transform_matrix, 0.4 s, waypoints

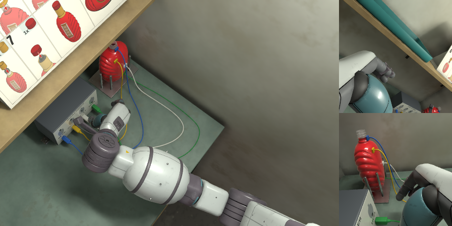R 644 -501 876, 54 -28 -79, -47 -88 -1, 43, tips 21 15 154, 21 103 155, 9 54 92. L 603 3 1155, -10 -96 -27, -99 7 11, 119, tips 21 13 152, 30 -130 154, 6 -130 154. Camera 385 -58 2073, 5 -40 -91, -92 -37 12
right matrix: 0.698 -0.472 0.538 0.644 -0.380 -0.882 -0.280 -0.501 0.607 -0.009 -0.795 0.876; gripper: 0.043; thumb: 0.021 0.015 0.154; index: 0.021 0.103 0.155; middle: 0.009 0.054 0.092
left matrix: 0.082 -0.992 -0.100 0.603 -0.281 0.073 -0.957 0.003 0.956 0.107 -0.273 1.155; gripper: 0.119; thumb: 0.021 0.013 0.152; index: 0.030 -0.130 0.154; middle: 0.006 -0.130 0.154

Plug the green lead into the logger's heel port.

right matrix: 0.707 -0.386 0.593 0.587 -0.297 -0.922 -0.247 -0.467 0.642 -0.001 -0.767 0.938; gripper: 0.046; thumb: 0.021 0.012 0.153; index: 0.021 0.104 0.155; middle: 0.009 0.054 0.093
left matrix: 0.082 -0.992 -0.100 0.602 -0.282 0.073 -0.957 0.003 0.956 0.106 -0.274 1.155
